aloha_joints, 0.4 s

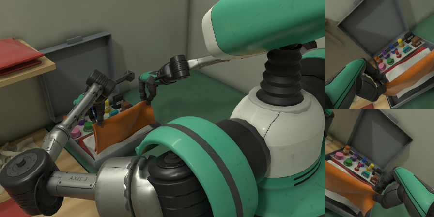R joints 94 47 -101 105 -142 54 -104, 594 -121 164, 20 6 -98, 98 6 21, 2, tips 15 30 125, 24 46 124, 7 49 126, -10 43 56, -22 41 51. L joints 75 36 -74 97 42 -74 62, 587 80 170, 3 -5 -100, -100 0 -3, 0, tips 15 -30 124, 24 -46 124, 6 -45 124, -10 -43 56, -22 -42 51. Torso joints 259. Base. Camera -194 457 789, 63 -53 -56, -64 -77 0
[1.317, 0.622, -1.284, 1.698, 0.729, -1.291, 1.084, 0.00, 0.015, -0.030, 0.124, 0.024, -0.046, 0.124, 0.006, -0.045, 0.124, -0.010, -0.043, 0.056, -0.022, -0.042, 0.051, 1.632, 0.815, -1.758, 1.830, -2.487, 0.945, -1.807, 0.02, 0.015, 0.030, 0.125, 0.024, 0.046, 0.124, 0.007, 0.049, 0.126, -0.010, 0.043, 0.056, -0.022, 0.041, 0.051, 0.259, 0.000, 0.000, 0.000]

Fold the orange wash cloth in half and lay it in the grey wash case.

[1.307, 0.620, -1.287, 1.692, 0.719, -1.279, 1.087, 0.00, 0.019, -0.064, 0.110, 0.017, -0.032, 0.118, 0.004, -0.031, 0.115, -0.010, -0.043, 0.056, -0.021, -0.042, 0.051, 1.604, 0.822, -1.763, 1.842, -2.572, 0.931, -1.757, 0.00, 0.019, 0.068, 0.109, 0.018, 0.031, 0.116, 0.004, 0.031, 0.116, -0.010, 0.043, 0.056, -0.021, 0.041, 0.051, 0.259, 0.000, 0.000, 0.000]
